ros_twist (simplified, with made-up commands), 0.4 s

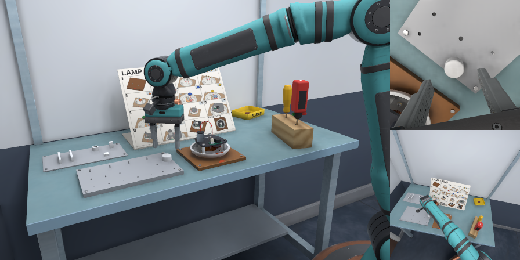R 734 5 64, 0 0 -100, 99 13 0, 60. Base. Camera 369 840 410, 29 -90 -32, -95 -30 -3

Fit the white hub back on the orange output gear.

twist: {linear: {x: 0.001, y: 0.000, z: -0.076}, angular: {x: 0.00, y: 0.00, z: 0.00}}
gripper: {position: 0.038}
cmd_vel: {linear: {x: 0.000, y: 0.000}, angular: {z: 0.000}}
